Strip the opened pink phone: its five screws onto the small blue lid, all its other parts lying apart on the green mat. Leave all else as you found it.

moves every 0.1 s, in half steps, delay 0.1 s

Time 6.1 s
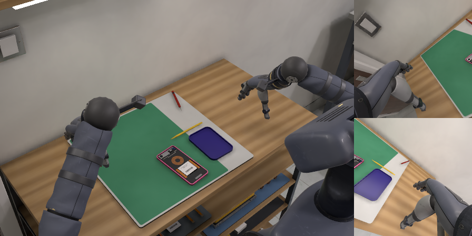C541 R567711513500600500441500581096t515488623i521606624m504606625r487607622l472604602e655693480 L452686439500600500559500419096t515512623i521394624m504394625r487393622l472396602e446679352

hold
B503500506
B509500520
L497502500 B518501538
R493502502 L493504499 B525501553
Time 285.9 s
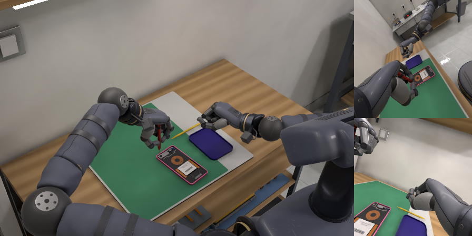C541 R524718497433571522449435557000t535565602i521542564m505540564r490538559l478538555e649697477 L493702459511599495427505432000t518463606i518443608m507456567r490459559l479459554e442662373

R470510499533502486500
R470510499533502486500
R470510499533502486500 L503504500
R473514498533502486500 L523530498
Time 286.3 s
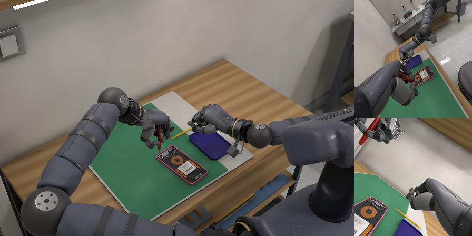C541 R518720498442570541442429540000t535565602i521542564m505540564r490538559l478538555e640698479 L493702459511599495427505432000t518463606i518443608m507456567r490459559l479459554e442662373

R474518497531500487500e463504503 L544558494e501506508
R471532497523500491500e459514500 L553570492
R468544497515500494500e460526495 L552570494i501503498
R474550494e468534492 L542568496t500498499
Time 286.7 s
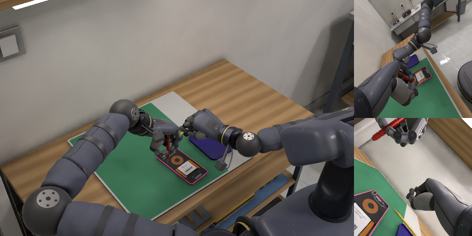C541 R512724498448565556436428524000t535565602i521542564m505540564r490538559l478538555e631700480 L501712458511599494427504432000t518463606i518443608m507456567r490459559l479459554e443664374

R481546492e476532491 L531562497t500497499m500500499r500500499
R488538493e485524493 L520550501t500498499
R493526496 L513540503
L507528504
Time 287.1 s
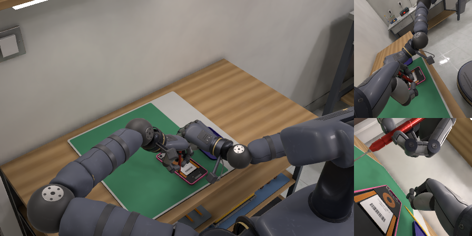C541 R507734497449564558435428522000t535565602i521542564m505540564r490538559l478538555e626706478 L508726457511599494427504432000t518463606i519443607m507456566r490459559l479459554e443667378

R500502500 L504522501m500500501r500500501
hold
R500500500 L501502498
hold
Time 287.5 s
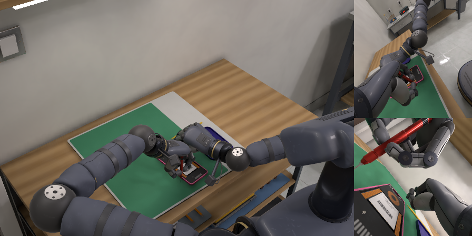C541 R507736496449564558435428522000t535565602i521542564m505540564r490538559l478538555e625707478 L509731458511599495427505432000t518463606i519443607m507456567r490459559l479459554e443669380

L500500500
hold
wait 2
L500502500499500502500
L500506500497500500500
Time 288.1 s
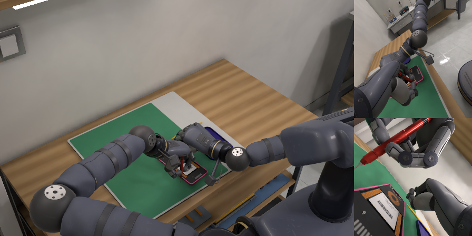C541 R506736496449564558435428522000t535565602i521542564m505540564r490538559l478538555e625707478 L509731458511599495427505432000t518463606i519443607m507456567r490459560l479459554e443669380

L500508500
L500506500
L500504500
hold
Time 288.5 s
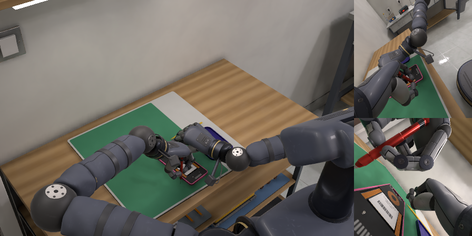C541 R506736496449564558435428522000t535565602i521542564m505540564r490538559l478538555e625707478 L509732458511599493427504432000t518463606i519443607m507456567r490459560l479459554e443669380

L500502500
L500502500
L500502500500500503500
L500504500502500504500
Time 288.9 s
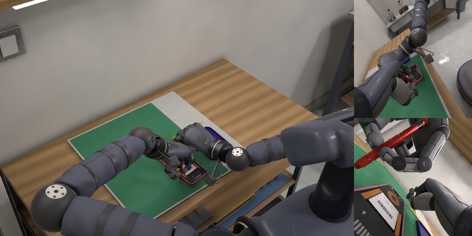C541 R506736496449564558435428522000t535565602i521542564m505540564r490538559l478538555e625707478 L509733458511599493427504432000t518463606i519443607m507456567r490459560l479459554e443670381

L501506498503500505500
L501506498502500507500t501497498
L500508500501500506500t501496498m500500499r499500499
L500508500501500506500i500504498m500499498r499499498l500500499
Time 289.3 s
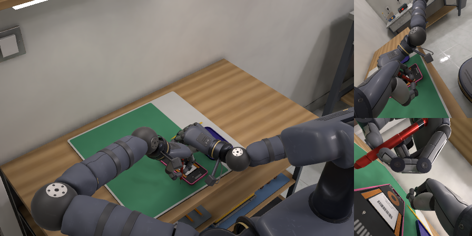C541 R507736496449564558435428522000t535565602i521542564m505540564r490538559l478538555e625707478 L509733458507600495427502432000t518463606i519443607m507456567r490459560l479459554e444668381

L498510499502500507500t500495498l500500498
L498510499502500507500i500505498m500499498r500499498
L499510502502500507500t500494498i501505498m500500498r500499498l500499498
L499512502501500506500
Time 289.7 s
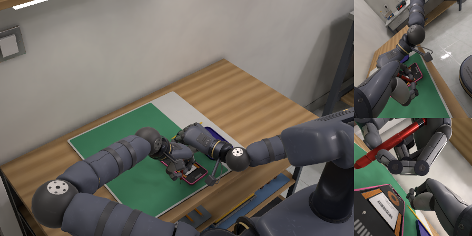C541 R507736496449564558435428522000t535565602i521542564m505540564r490538559l478538555e625707478 L509733458503600497427500432000t518463606i519443607m507455565r490458558l478459552e444667382

L500512500501500506500
L498512499501500506500
hold
hold
